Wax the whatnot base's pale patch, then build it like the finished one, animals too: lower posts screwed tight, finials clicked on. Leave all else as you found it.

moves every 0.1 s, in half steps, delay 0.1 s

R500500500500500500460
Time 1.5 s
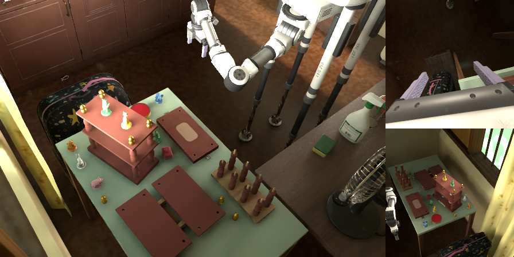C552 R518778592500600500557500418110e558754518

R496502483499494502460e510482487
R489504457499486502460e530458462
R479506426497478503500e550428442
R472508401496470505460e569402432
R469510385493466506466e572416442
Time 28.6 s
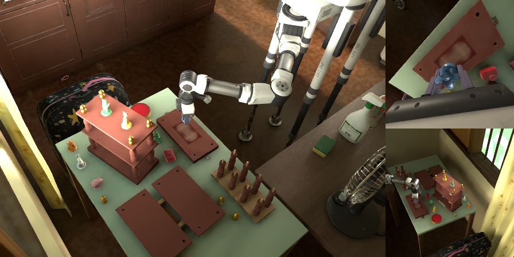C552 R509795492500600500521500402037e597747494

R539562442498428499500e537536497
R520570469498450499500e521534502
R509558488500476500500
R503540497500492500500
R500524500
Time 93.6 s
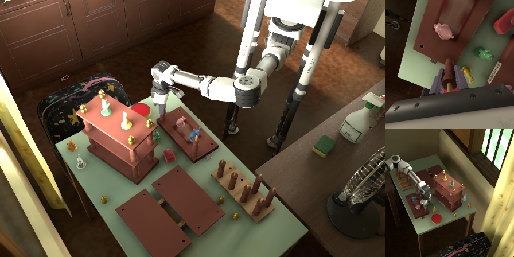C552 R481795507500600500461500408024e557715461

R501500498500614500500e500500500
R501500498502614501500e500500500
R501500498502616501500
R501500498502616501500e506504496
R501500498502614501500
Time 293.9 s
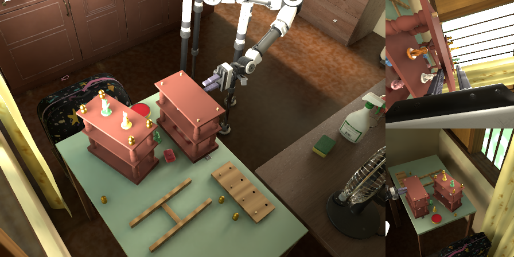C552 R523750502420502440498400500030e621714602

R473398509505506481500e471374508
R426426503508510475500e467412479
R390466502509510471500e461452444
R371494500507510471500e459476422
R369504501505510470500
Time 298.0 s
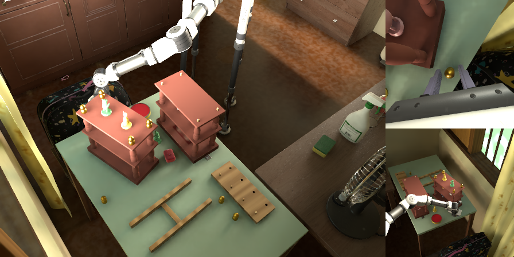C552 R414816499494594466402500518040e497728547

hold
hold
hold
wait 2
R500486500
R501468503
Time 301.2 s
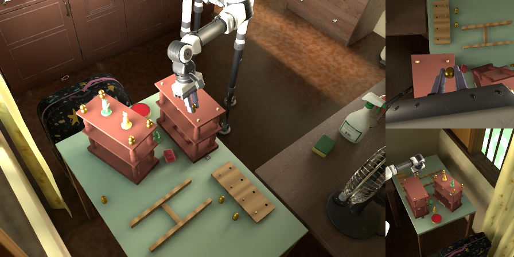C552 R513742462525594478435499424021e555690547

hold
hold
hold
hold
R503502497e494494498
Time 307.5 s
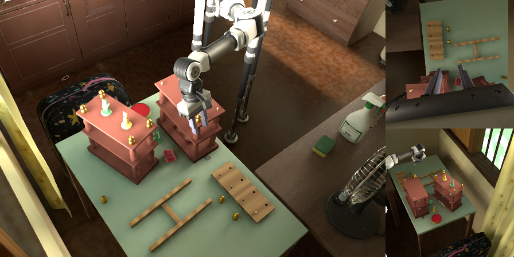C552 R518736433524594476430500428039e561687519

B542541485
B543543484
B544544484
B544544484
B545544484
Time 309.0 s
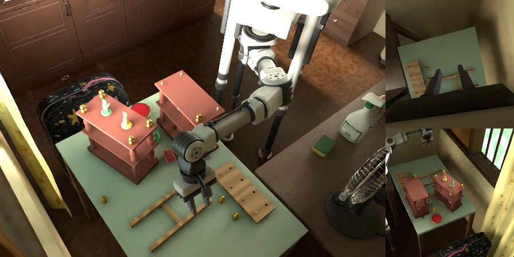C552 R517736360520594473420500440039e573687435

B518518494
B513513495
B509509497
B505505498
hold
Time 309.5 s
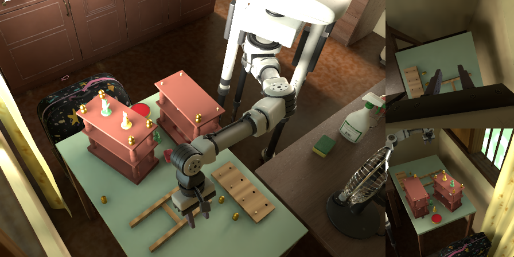C552 R516736352520594472419500442039e574687427

hold
hold
R508520518500486500500
R519544535500470500500
R530568555500454500500
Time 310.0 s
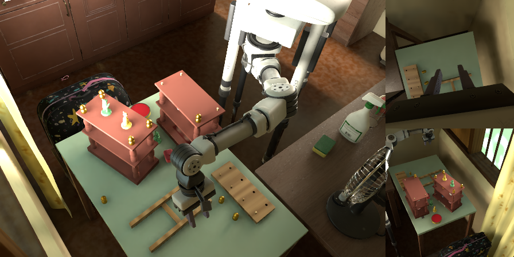C552 R517739355521594473423499436039e575687427

R535582569501442498500e536514497
R537590576503436499500e533514498
R536592578503436499500e531518497
R536592578502436501500e532524495
R534590578502436501500e532528495
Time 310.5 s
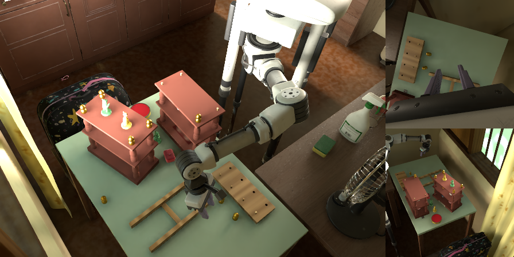C552 R526762374532594488466499406039e584691426

R534590578503436499500e532532495
R534590578503436499500e534534496
R534590578500436500500
R532588577500436500500
R531590576500436500500e540540501
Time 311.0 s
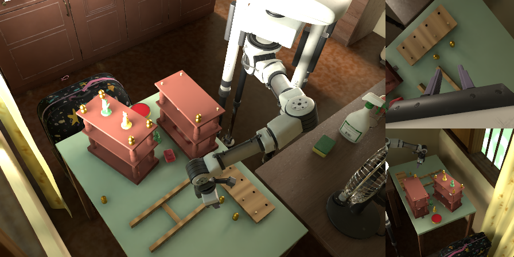C552 R535786395533594508524500403039e593700425

R530588572502440501500e540540503
R525572551502460501500e529534503
R517554528500482500500
R509528510
hold
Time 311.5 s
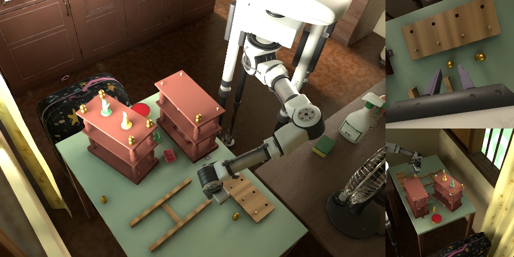C552 R542805408528594519557500418039e602709426

R500500500
hold
R500504500
R506520502
R513538505
R517548506
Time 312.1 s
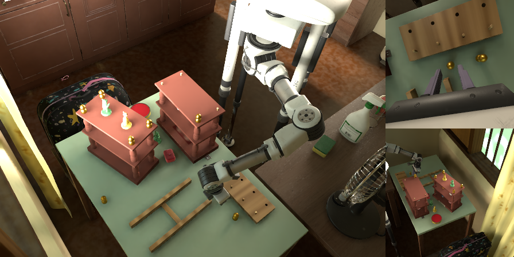C552 R542807409528594519557500418039e602711425

R514546508
R509528505
Re498500499
hold
R498500499500500500461
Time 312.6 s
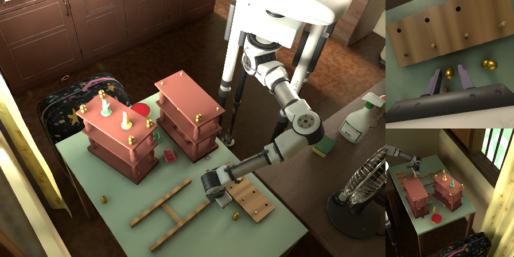C552 R545815410528594519557500418039e604716425

hold
hold
hold
hold
hold
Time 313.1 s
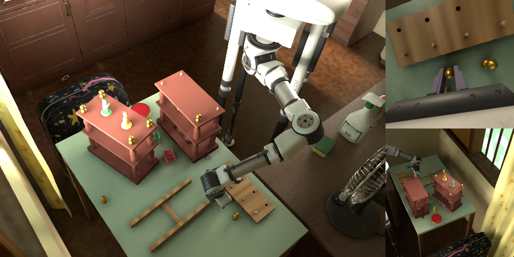C552 R545815410528594519557500418021e603715425

hold
hold
R500484500
R499464502
R495432507500498500500e508456507
R492404514500496500500e508438512
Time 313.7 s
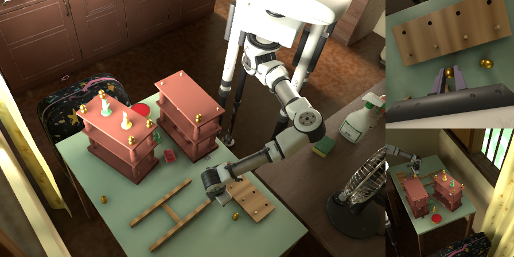C552 R545810410528594519557500418020e604713426

R488384519500494500500e513432516
R488376521503494499500e510430519
R485372522503494499500
R484372524503492499500e514458518
R485370522500492500500e514464518
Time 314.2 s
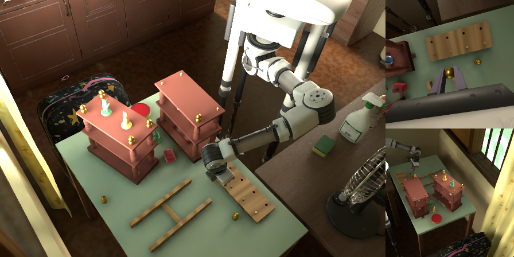C552 R541778415527594520561500421020e607696430

R485372522500494500500e505450521
R484372524503494499500
R481374527503492499500e498468512
R471382540502490501500e490474509
R461396558502490501500e478470507
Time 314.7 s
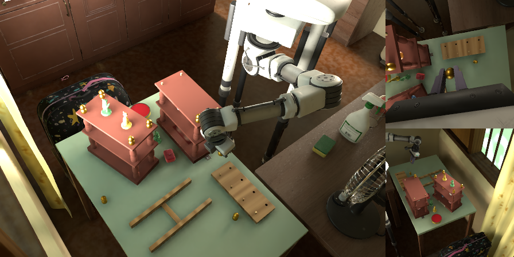C552 R537744422525594522567500425020e609684435

R444424579501488498500e466486493
R431454596501486498500e453496484
R425480604503486499500e445512475
R425494606502486501500e437526469
R422500607502486501500e427522472
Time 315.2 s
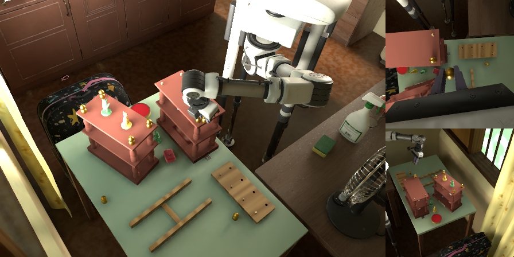C552 R520730445523594525575499433020e599681433

R421502609502486501500e417518476
R421502609502486501500e409518480
R421502609502484501500e398528482
R421502609502484501500e393518493
R421502609502486501500e389522500
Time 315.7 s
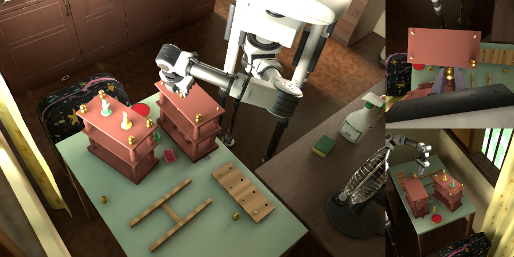C552 R500730474520594528583500444020e576686427

R422500607500486500500e387514510
R424506603499486502500e387522516
R436540587501486503500e410534512
R454574564502486501500
R474580533502490501500
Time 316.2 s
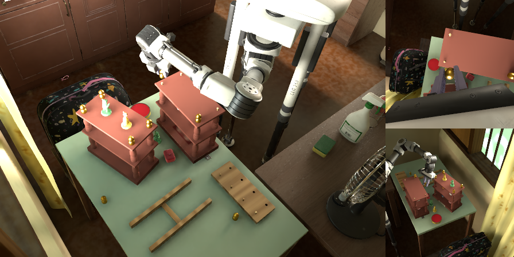C552 R482735500516594530589500454020e547691430

R491566512
R497538501
R499514497
hold
hold
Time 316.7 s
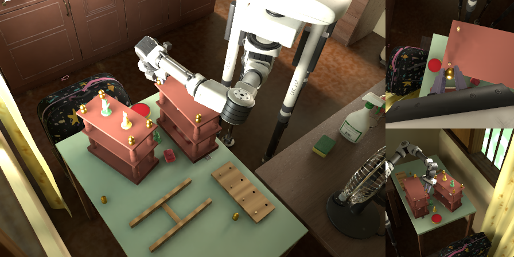C552 R480746503515594531590500457020e543698429

R500500500
R503502503
R503502508
R505502510
R505504510
R505504510
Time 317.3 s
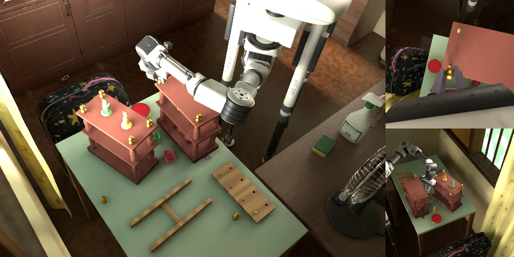C552 R481747504515594531590500457020e543698430

R505504510
R505502510
R505504508
R502506505
R501510503
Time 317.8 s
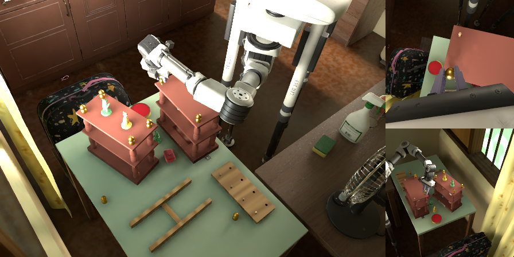C552 R482748507515594531590500457020e542698430

R500510500
R500510500
R500510500
R500510500e502496501
R500512500
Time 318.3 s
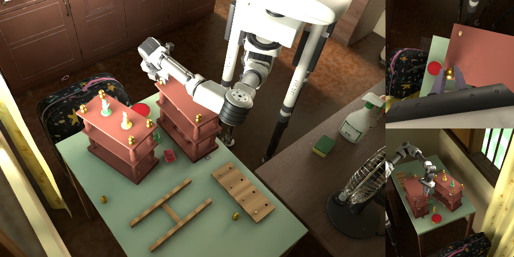C552 R482751507515594531590500457020e542699429

R500512500
R500510500500498500500
R500516500
R500520500
R498500499
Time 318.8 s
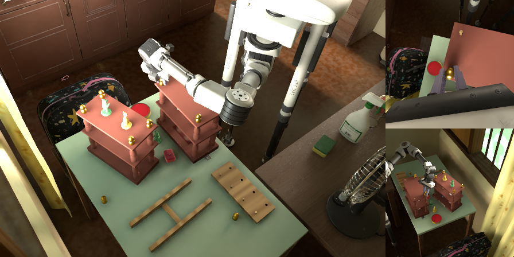C552 R482752507514594532591501458020e542699429

hold
R500500500
hold
hold
hold
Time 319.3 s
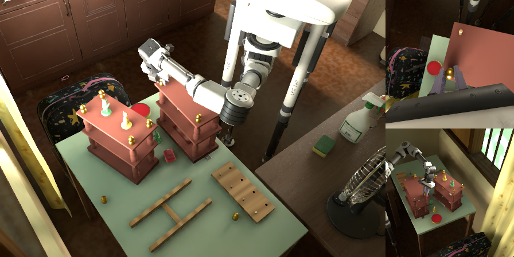C552 R482752507514594531591500458020e542699429

R500500500500500500518
hold
hold
hold
hold
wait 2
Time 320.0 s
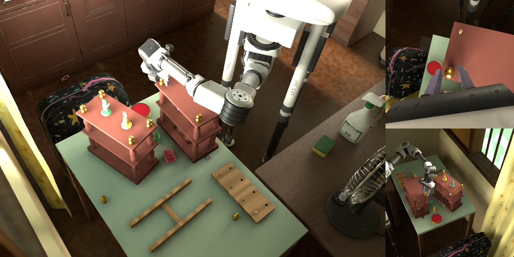C552 R482752507514594531591500458038e542699429

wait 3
R497472492
R492442482
R487412472500494500500e515460506
R484394464501486498500e518452509
R476392450503478499500e523456507
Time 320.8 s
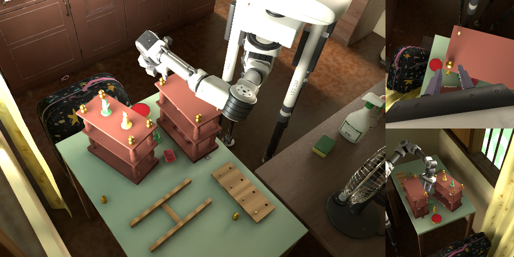C552 R480738502513594532592500461038e544695430

R470406435504472500500e525470503
R461440412505468498500e526482499
R453472394505464498500
R449492384504460500500
R449498382504460500500e512508492
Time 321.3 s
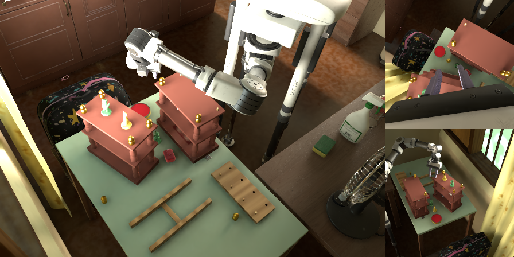C552 R470720480504592538599500488038e550688431

R449502382504462500500e504506495
R449502384504462501500e496508499
R449504384504460501500e489510500
R447504381504460501500e480510503
R449516384504458501500e478514502
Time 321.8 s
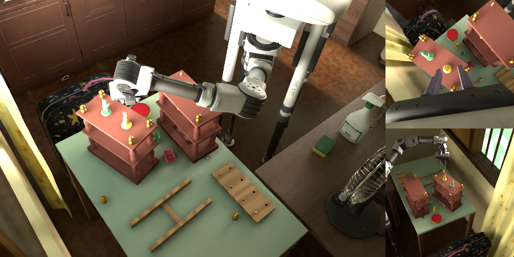C552 R456720449490590542597500524038e551690429

R450536391503456503500e477522498
R453566405503454503500e490534492
R461590418503452503500
R472610440503454503500
R479620455503458503500
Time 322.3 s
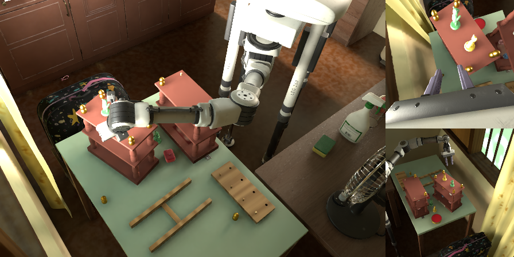C552 R444739422470588536577500564038e548701427

R481624467503460503500e524554482
R483624468503460503500e525550486
R484624468502460505500e522552487
R485624466502460505503e514552491
R485622466500462504500
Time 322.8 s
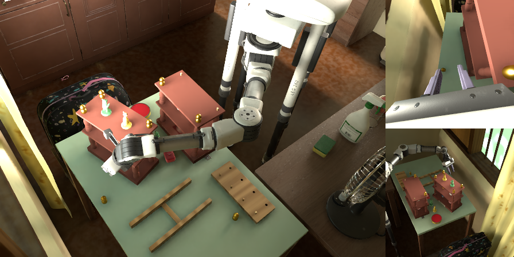C552 R440768415457586527552500585038e553712424

R485622466500462504500
R485620466500462504500
R484616468500464504500e492550505
R480592479501474503500e479540509
R479562494e472530511
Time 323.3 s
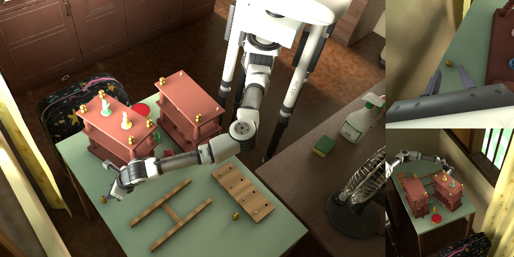C552 R436802406447584511520500598041e551729424

R485532501500496500500
hold
hold
R503500499
hold
hold
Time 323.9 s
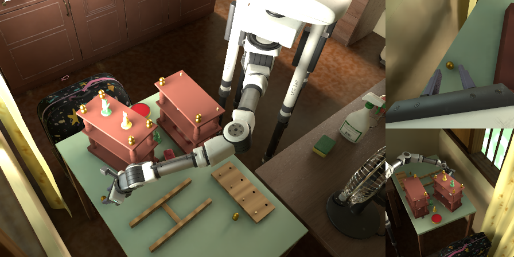C552 R434806406447584510518500598041e549731425

R488518504
R476536506
R472546506
R475540503
R484524502
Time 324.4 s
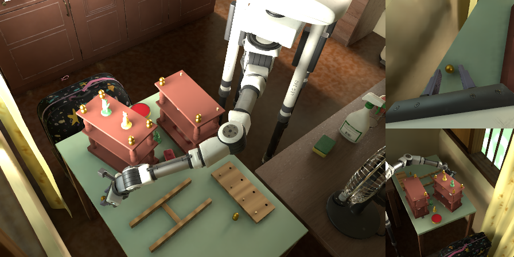C552 R430812407447584510518499598041e544736427

hold
hold
R500498500499500502460
hold
hold
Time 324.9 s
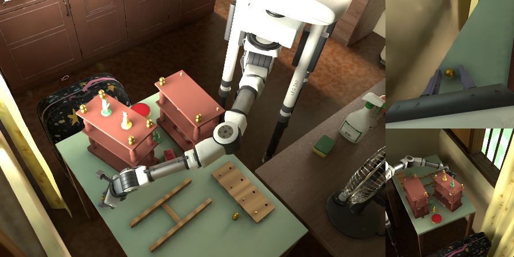C552 R428815407446584510518500598041e542738429

hold
hold
hold
hold
hold
R500486500
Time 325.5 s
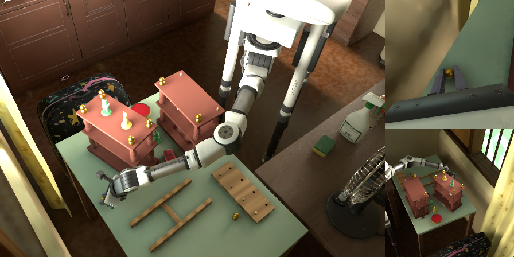C552 R428815407446584510518500598021e542738429

R502466501500502500500
R505436504500508500500e515458489
R511410511500514500500
R518390514500520500500
R521380517501524498500
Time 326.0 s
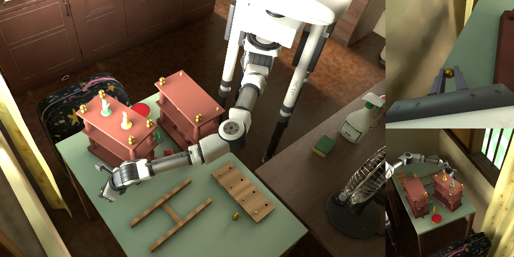C552 R430799408447584513525500597021e545731426

R521376517501526498500e523440492
R521376517500526500500e519438495
R523376518500526500500e514446497
R523378518502526501500e511450500
R521378517502526501500e505448504
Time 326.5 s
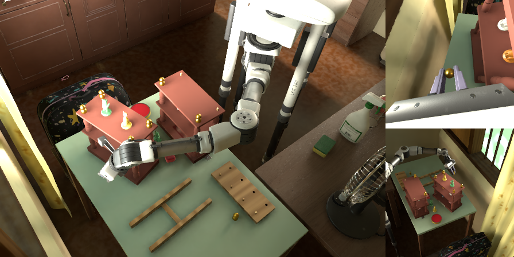C552 R435767413452584525546501589021e551716424

R523378518500526500500
R534382524500530500500
R548390531500536500500
R571412544501542498500e530464501
R589438558501548498500e545472496
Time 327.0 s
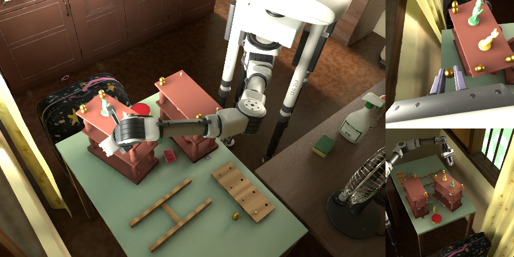C552 R445736419460584537569501572021e553704425

R603466566500552500500e564490490
R610486570500552500500e569504488
R614500570501552498500e570510491
R614504570503552499500e565512493
R614504570501552498500
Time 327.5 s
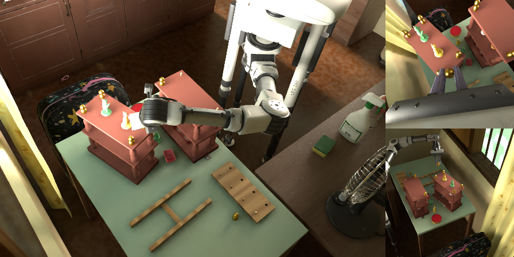C552 R476729439484584552596501529021e573701423

R614502570501552498500
R615502568501552498500e556514500
R613502567501550498500e557512503
R615502568501550498500e552518503
R616504566501552498500e550518504
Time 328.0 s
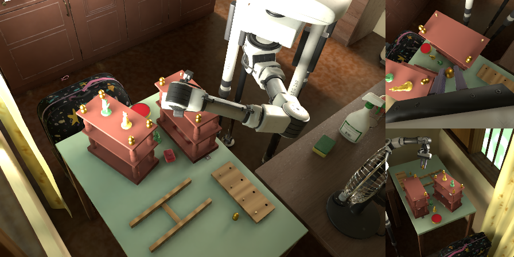C552 R503729455506584553599500488021e586704423

R614504566503552499500e555490513
R608508563503552499500e556476517
R590542550501552498500e543474517
R565576532501548498500e527478513
R535580514501532498500e516496504
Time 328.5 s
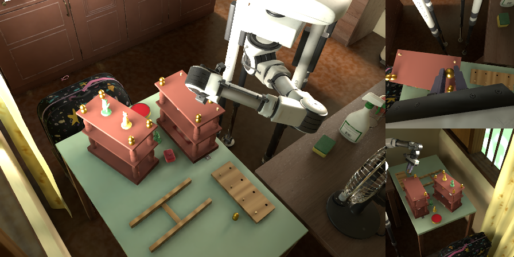C552 R531735470531584544582500443021e599702426

R513562505500514500500e505514498
R502534501
R500512500
hold
hold
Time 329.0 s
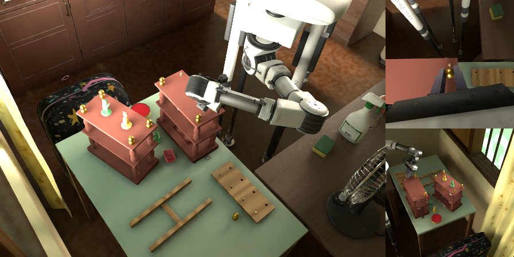C552 R534745471535584541576500435021e601703426

hold
R503500503
R506502507
R507502509
R507502509
R507502509
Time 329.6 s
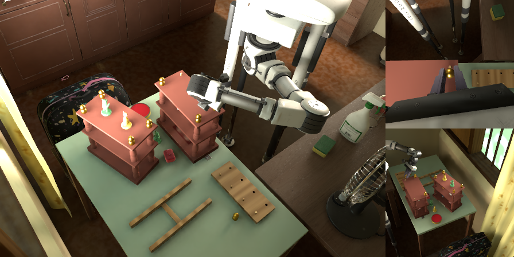C552 R535746473535584541576500435021e602703427

R507504509
R507504509
R507502509
R507502509
R505502508
